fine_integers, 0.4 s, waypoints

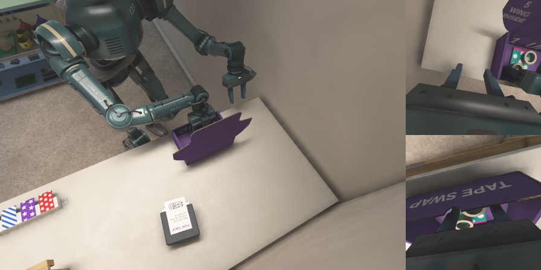R 532 -12 32, 23 -10 -97, 41 91 0, 66. L 580 167 137, 37 -18 -91, -41 -91 1, 50. Base. Camera 803 -434 915, -26 40 -88, 79 61 4
53223,-1195,3216,6081,28216,-780,6561,58003,16689,13708,29124,-6257,6224,4967,0,0,0

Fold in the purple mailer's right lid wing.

53287,-1276,7957,6093,28215,-781,6561,58001,16690,13716,29126,-6256,6224,4967,23,12,3
